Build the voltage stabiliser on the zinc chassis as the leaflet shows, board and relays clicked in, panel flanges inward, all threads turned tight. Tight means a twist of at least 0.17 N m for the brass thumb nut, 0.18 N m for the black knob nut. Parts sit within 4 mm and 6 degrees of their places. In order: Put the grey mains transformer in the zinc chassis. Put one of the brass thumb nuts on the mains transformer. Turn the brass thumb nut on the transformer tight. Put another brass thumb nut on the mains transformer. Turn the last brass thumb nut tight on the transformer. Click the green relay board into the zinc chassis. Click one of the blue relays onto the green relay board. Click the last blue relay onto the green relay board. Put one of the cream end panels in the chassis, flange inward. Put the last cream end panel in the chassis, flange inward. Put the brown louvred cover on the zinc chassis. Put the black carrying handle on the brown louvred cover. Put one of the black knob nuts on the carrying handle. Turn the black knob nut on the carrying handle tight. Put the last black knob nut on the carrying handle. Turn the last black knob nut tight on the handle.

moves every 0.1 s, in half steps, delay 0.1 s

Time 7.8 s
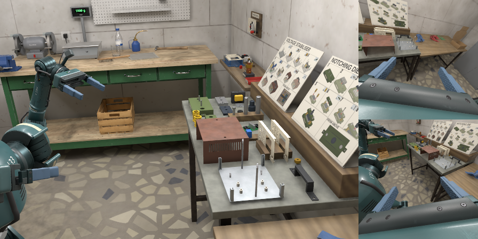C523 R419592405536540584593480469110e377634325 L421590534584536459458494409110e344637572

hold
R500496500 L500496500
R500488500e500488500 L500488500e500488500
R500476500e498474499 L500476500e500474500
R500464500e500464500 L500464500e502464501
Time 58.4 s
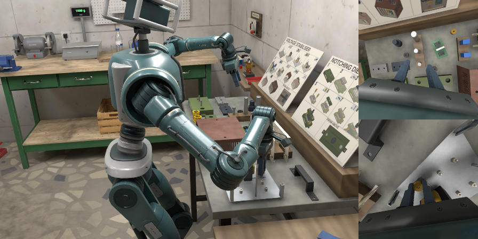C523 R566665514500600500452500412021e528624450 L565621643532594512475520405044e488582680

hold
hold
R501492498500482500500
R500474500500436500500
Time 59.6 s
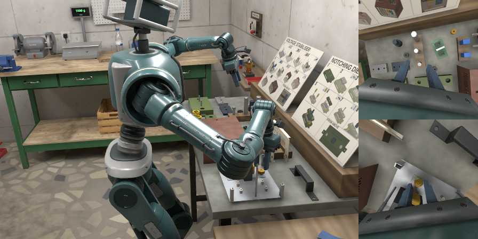C523 R566659514500600500579500438028e532614447 L565621643532594512475520405044e488582680

R500500500500398500500
R500500500499398502500
R500500500499398502500
R500500500500396500500
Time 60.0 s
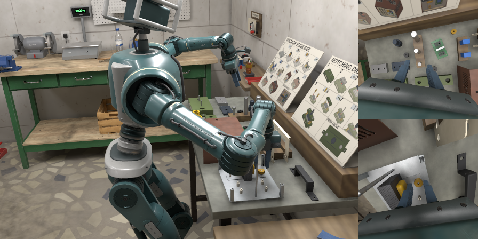C523 R566659514500600500600500501028e533610447 L565621643532594512475520405044e488582680

R501500498502396501500
R500500500502396501500
R500504500500396500500
R500512500500392500500
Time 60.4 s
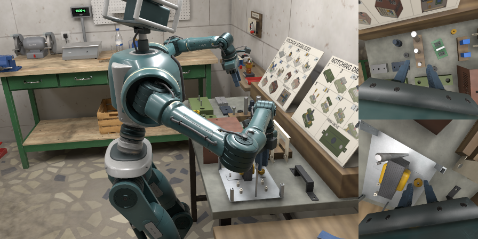C523 R566659514500600500564500577028e533608446 L565621643532594512475520405044e488582680

R500520500500386500500
R500520500500384500500
R500518500500396500500
R500512500500428500500
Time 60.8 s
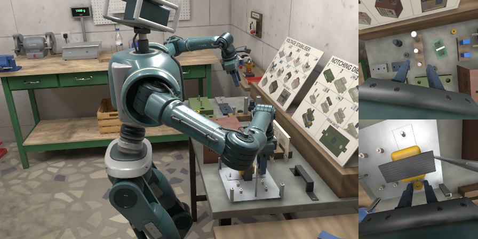C523 R566663514500600500495500600028e534606446 L565621643532594512475520405044e488582680

R500506500500460500488
R500502500500482500500
hold
hold
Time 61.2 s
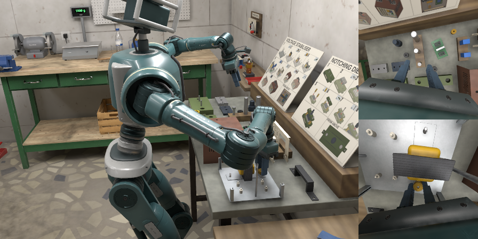C523 R566664514500600500459500591022e534606446 L565621643532594512475520405044e488582680

hold
R499502502500500500493
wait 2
R499502502500550500500
R499502502500600500500
R499502502500618500500
R499502502500618500500
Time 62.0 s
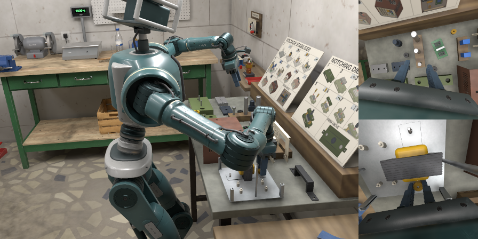C523 R566665514500600500494500600021e534607446 L565621643532594512475520405044e488582680

R499502502500620500500
R499502502500620500500
R499502502500620500500
R499502502500620500500
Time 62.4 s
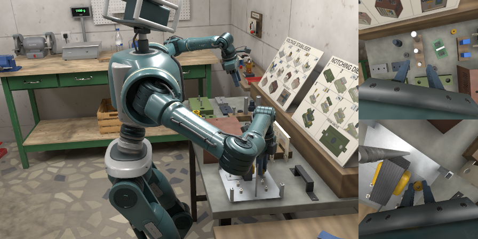C523 R566665514500600500573500568021e532610446 L565621643532594512475520405044e488582680

R499502502500620500500
R499502502500620500500
R499502502500620500500
R499500502500620500500
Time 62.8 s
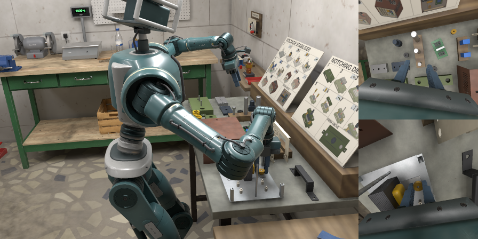C523 R566665514500600500599500486021e531614447 L565621643532594512475520405044e488582680

R499500502500620500500
R501500503500620500500
R501500503500618500500
R501500503500620500500
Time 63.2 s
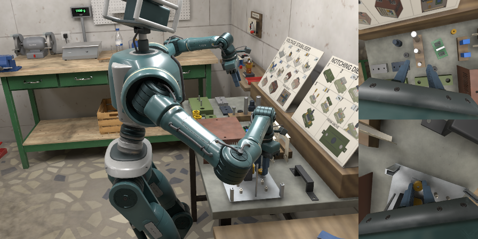C523 R566665514500600500552500414021e530618448 L565621643532594512475520405044e488582680

R501500503498620499500
R501500503498614499500
R501500503500586500500
R501500503500554500510
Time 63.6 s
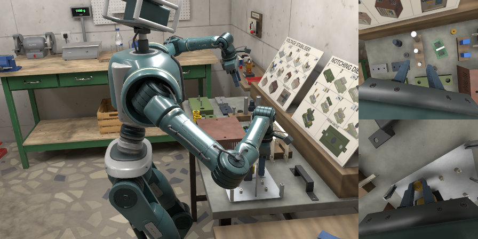C523 R566665514500600500468500405021e528623450 L565621643532594512475520405044e488582680

R501500503500526500507
hold
hold
R498496499500492500500
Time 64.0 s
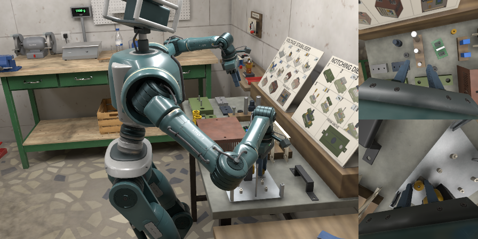C523 R566665514500600500445500416031e528624451 L565621643532594512475520405044e488582680

R500480500500450500500
R500466500500406500500
R501474498500392500500
R501490498500394500500
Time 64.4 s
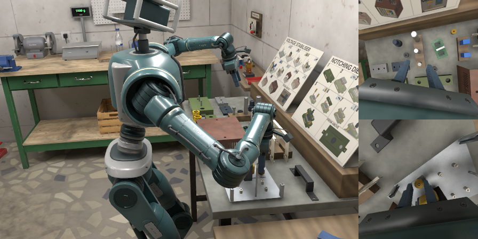C523 R566661514500600500478500402028e529621450 L565621643532594512475520405044e488582680

R500498500500396500500
R500500500500398500500
R500500500500398500500
R500500500502396501500
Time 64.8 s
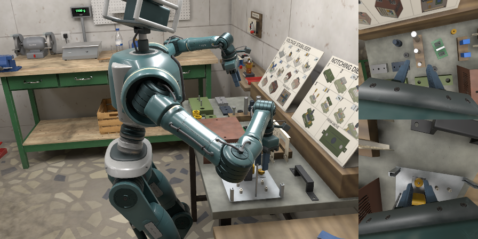C523 R566660514500600500553500415028e531616448 L565621643532594512475520405044e488582680

R500500500502396501500
R500500500500396500500
R500500500500396500500
R500500500500398500500
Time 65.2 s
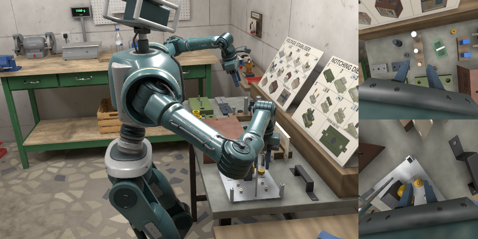C523 R566660514500600500597500477028e532613447 L565621643532594512475520405044e488582680

R500500500500398500500
R500500500500398500500
R501500498500398500500
R501502498500396500500
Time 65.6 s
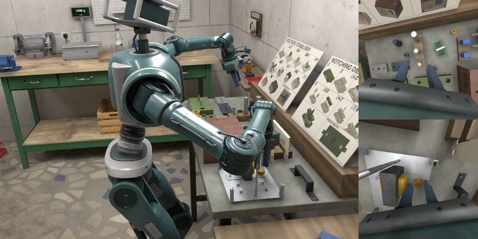C523 R566660514500600500591500542028e533610446 L565621643532594512475520405044e488582680

R500510500499392502500
R500518500499388502500
R499520502500386500500
R498520499500390500500
